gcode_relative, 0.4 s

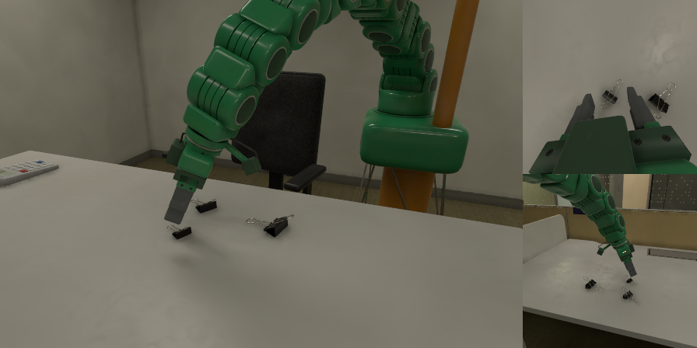R 431 769 813, 41 8 -91, 37 -93 9, 57. Camera 109 1217 1084, 32 -87 -37, -94 -35 1

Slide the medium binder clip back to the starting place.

G91 G1 X3.3 Y-1.0 Z-4.4 A11.2 B-5.4 C-15.1 S56.8
